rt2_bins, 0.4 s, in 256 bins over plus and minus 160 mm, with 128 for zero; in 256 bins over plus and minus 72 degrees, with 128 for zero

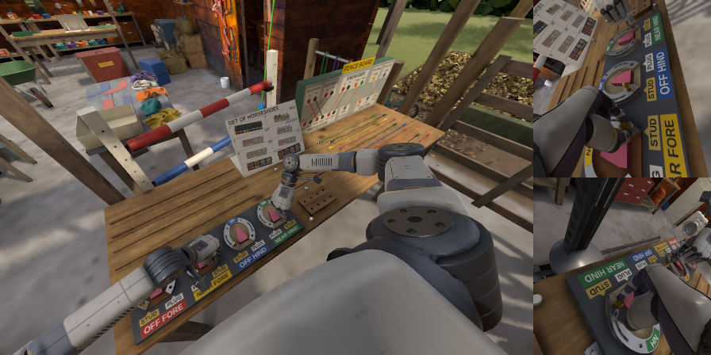R 397 -321 912, 0 -1 -100, -51 86 0, 4, tips 15 33 124, 16 59 126, 7 45 63, -10 43 56, -22 42 51. L 393 -6 911, 0 1 -100, -46 89 0, 2, tips 14 -35 124, 17 -59 126, 6 -44 63, -10 -42 56, -22 -41 51. Base. Camera 116 -43 1573, 55 -37 -75, -55 -83 0

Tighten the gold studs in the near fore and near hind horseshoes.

0 128 128 128 128 128 64 255 128 129 128 128 128 128 128 128 128 128 128 128 128 128 128 129 129 128 129 128 67 255 129 128 128 128 128 128 128 127 128 128 127 128 128 127 127 128 128 128
